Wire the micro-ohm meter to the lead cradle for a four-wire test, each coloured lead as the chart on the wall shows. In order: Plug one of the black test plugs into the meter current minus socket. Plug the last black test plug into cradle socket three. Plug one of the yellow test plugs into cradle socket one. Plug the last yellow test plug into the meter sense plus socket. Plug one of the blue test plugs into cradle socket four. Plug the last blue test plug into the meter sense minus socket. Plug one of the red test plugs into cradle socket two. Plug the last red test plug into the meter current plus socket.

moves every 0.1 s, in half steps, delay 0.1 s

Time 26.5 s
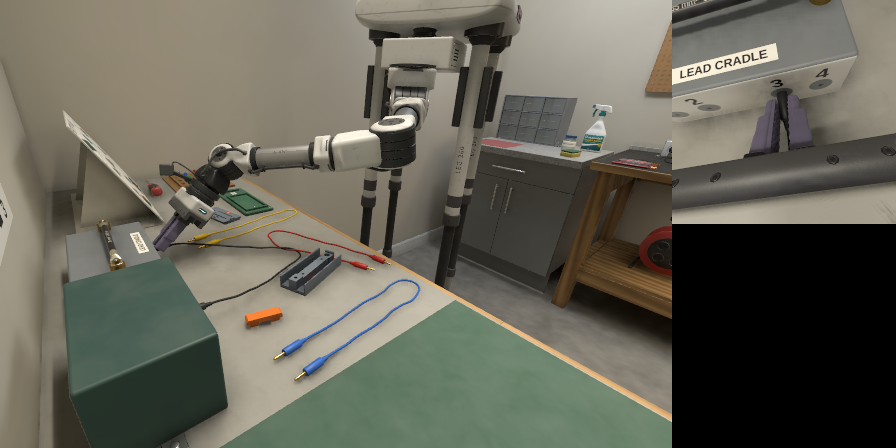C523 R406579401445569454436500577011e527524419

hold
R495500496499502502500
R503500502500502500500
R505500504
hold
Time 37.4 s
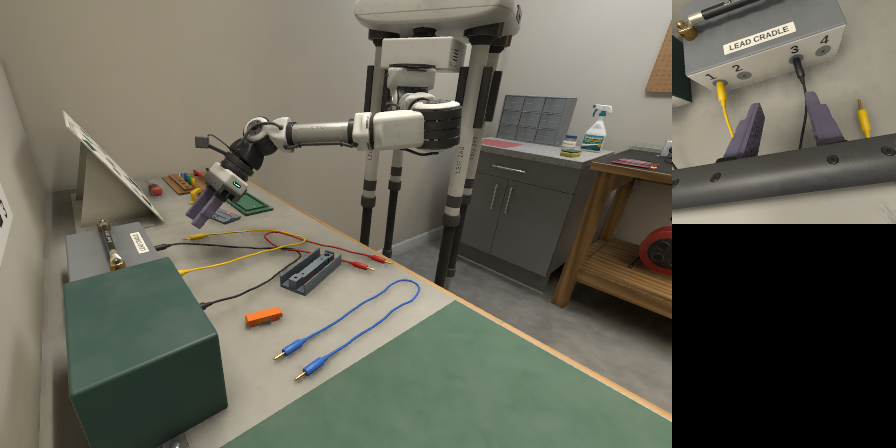C523 R424565409442571460443500582046e546514415

R480502622e453508504
R483500599503506500500
R491502559
R498500522500502500500
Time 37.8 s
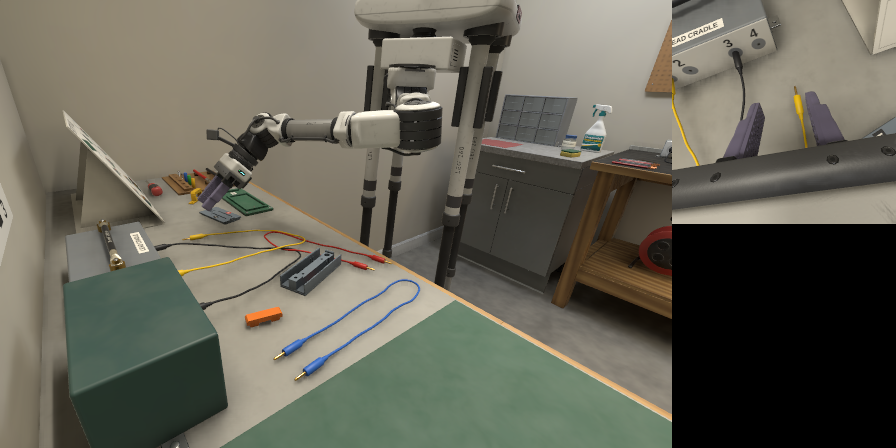C523 R420565432440571463448500585046e538515416

hold
R500500497
hold
hold
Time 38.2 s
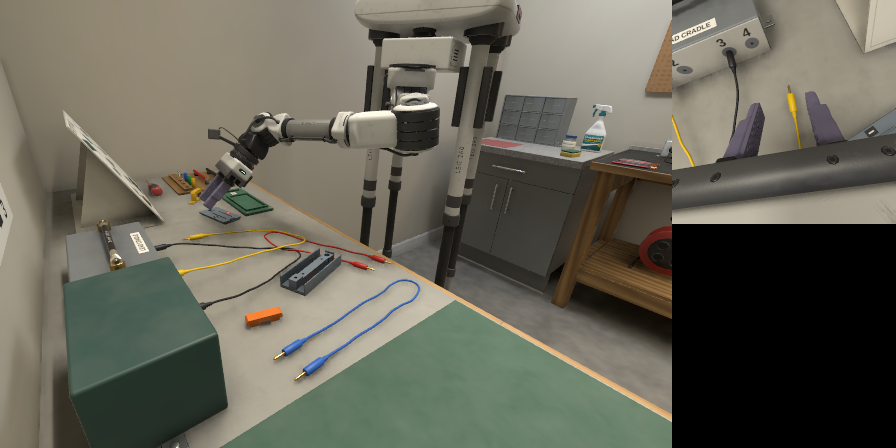C523 R420565433439571463448500586046e536515416

R492534501500500500481
R483570499500498500500
R474592495
R473586486500498500500e473544512
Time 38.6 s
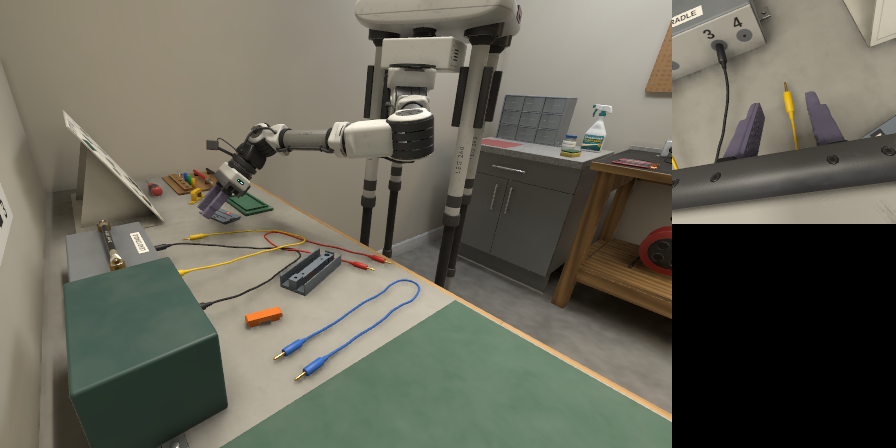C523 R418574433440571463448500585040e535519417

R478568485
R485548490
R492526494
hold
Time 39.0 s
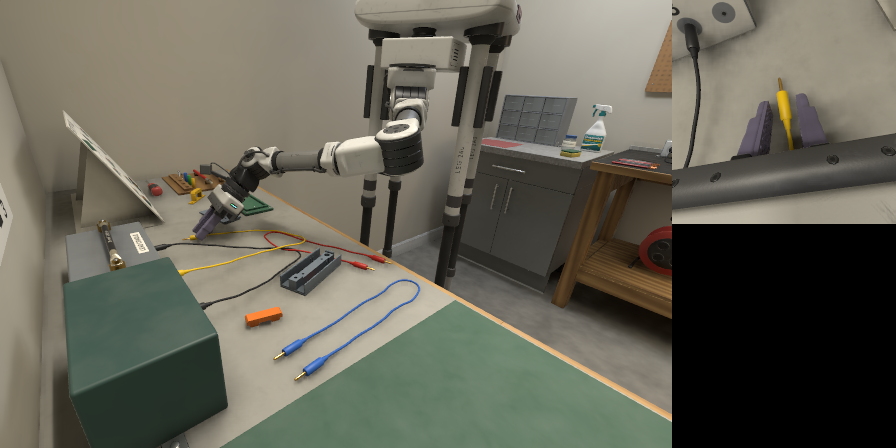C523 R413587430440571463447500585027e530527419

hold
R498502499500500500492
R498502499500500500473
hold
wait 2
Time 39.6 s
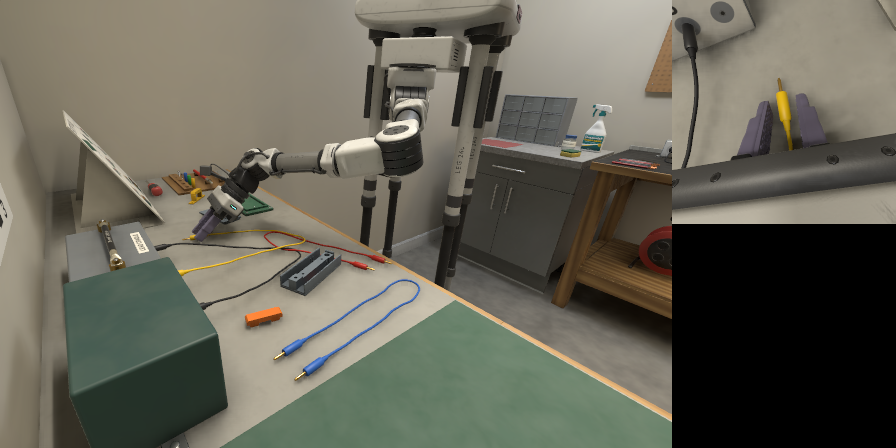C523 R413587430440570463447500585023e530528419

hold
hold
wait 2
R500454500
R501406498500498500500
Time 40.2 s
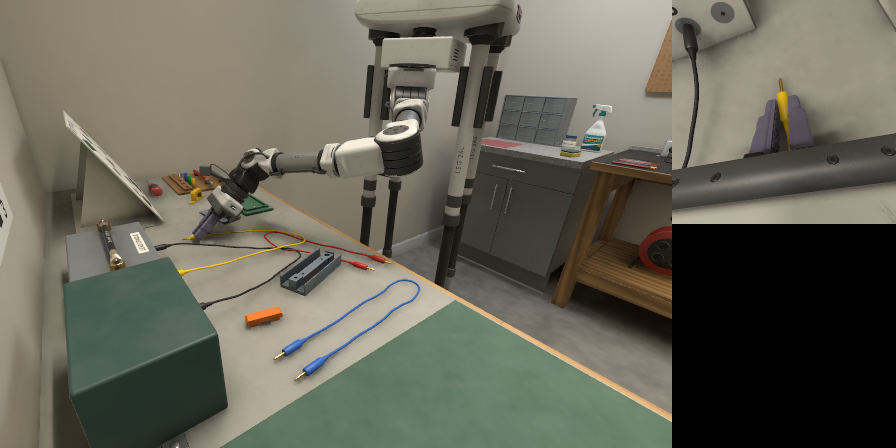C523 R413587430440570463447500585011e530527419

R502370494e507422488
R508372486500496500500e510420490
R525390456
R544418425501496498500
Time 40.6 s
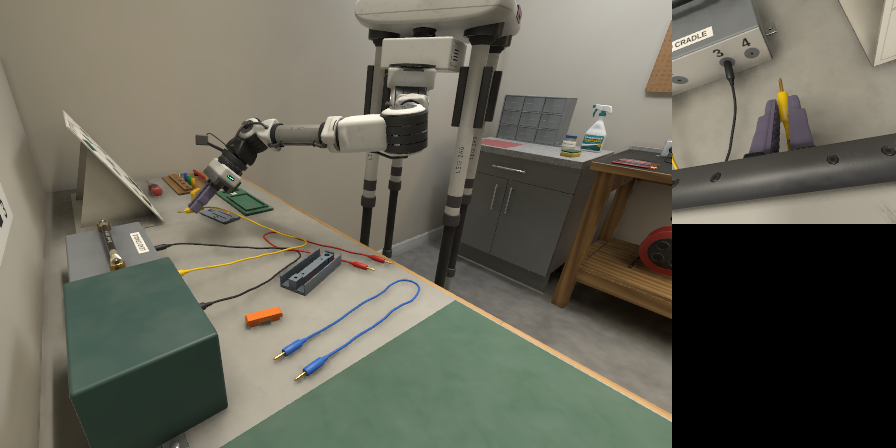C523 R414565429440570462446500584011e532515417

R559448396500496500500
R565468388500496500500
R569484384500496500500e588488498
R569492384500496500500e580490502
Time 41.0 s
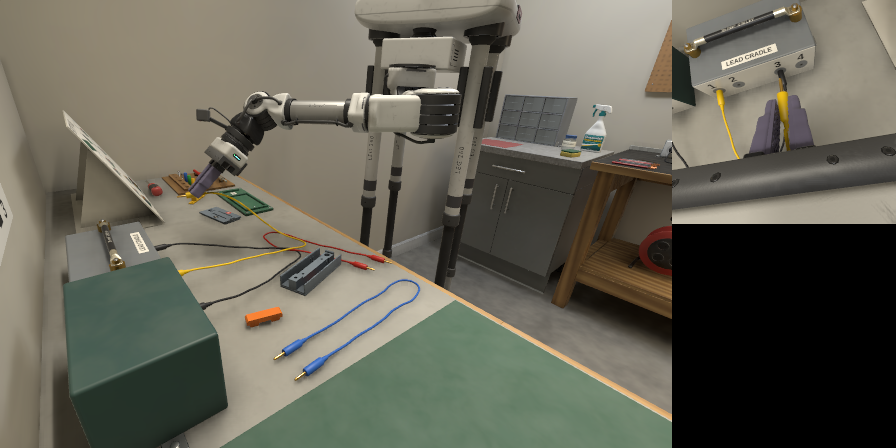C523 R424553411441571460444500583011e547508415

R569498384500496500500e578494505
R569502384500496500500
R569506384500494500500
R569508384
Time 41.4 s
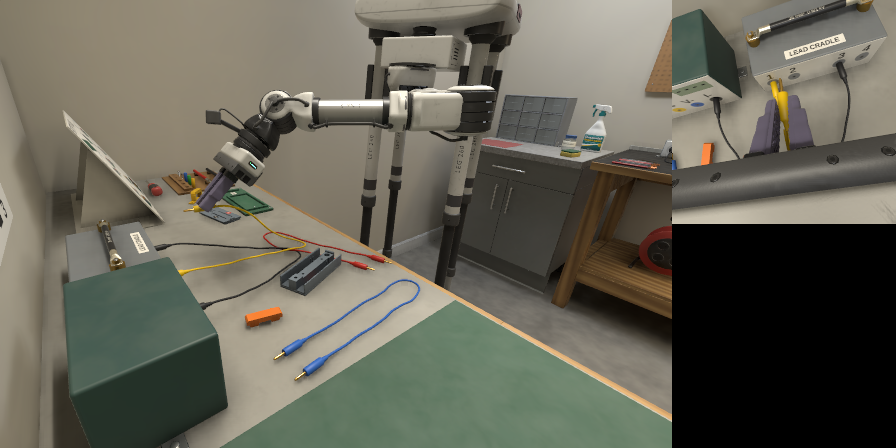C523 R438552388442571459442500581011e562507416

R570516385499496502500
R572524386497496500500
R570538392498496499500
R568552401500496500500
